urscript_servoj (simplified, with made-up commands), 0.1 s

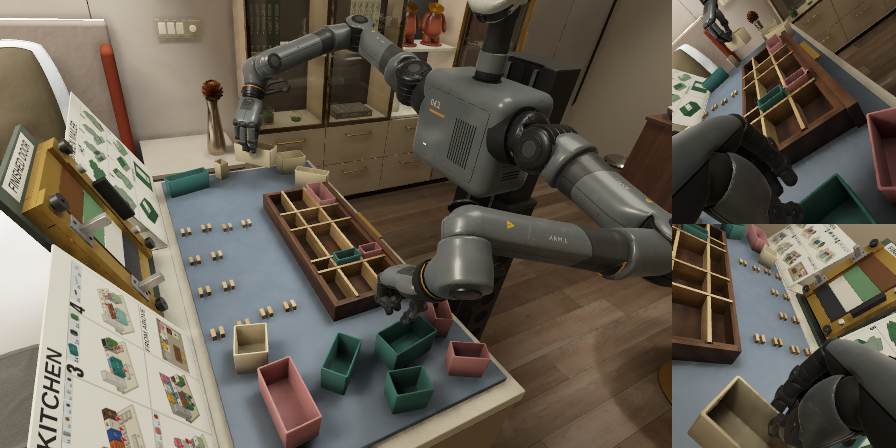R joints 68 106 -74 111 130 -48 -44, 518 -367 140, 1 2 -100, 62 78 2, 0, tips 17 41 124, 24 56 125, 6 54 125, -13 42 57. L joints 6 81 -3 115 115 -76 -59, 453 313 94, 0 -2 -100, -10 99 -2, 15, tips 17 -31 124, 25 -63 125, 6 -62 125, -13 -40 66. Torso joints 663. Base. Camera 826 705 632, -41 -72 -56, -89 45 7
right: servoj([1.1916, 1.8497, -1.2906, 1.9387, 2.2631, -0.8338, -0.7646])
right: rq_move(255)
right: set_thumb([0.017, 0.041, 0.124])
right: set_index([0.024, 0.056, 0.125])
right: set_middle([0.006, 0.054, 0.125])
right: set_ring([-0.013, 0.042, 0.057])
left: servoj([0.1120, 1.4083, -0.0510, 2.0074, 2.0143, -1.3270, -1.0340])
left: rq_move(215)
left: set_thumb([0.017, -0.031, 0.124])
left: set_index([0.025, -0.063, 0.125])
left: set_middle([0.006, -0.062, 0.125])
left: set_ring([-0.013, -0.040, 0.066])
set_torso([0.663])
set_base([0.000, 0.000, 0.0000])

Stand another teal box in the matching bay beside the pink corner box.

right: servoj([1.1916, 1.8489, -1.2907, 1.9381, 2.2628, -0.8342, -0.7641])
right: set_thumb([0.019, 0.057, 0.118])
right: set_index([0.023, 0.049, 0.122])
right: set_middle([0.006, 0.046, 0.121])
right: set_ring([-0.013, 0.041, 0.057])
left: servoj([0.1114, 1.3989, -0.0654, 2.0052, 1.9999, -1.3198, -1.0395])
set_base([0.000, 0.000, -0.0002])
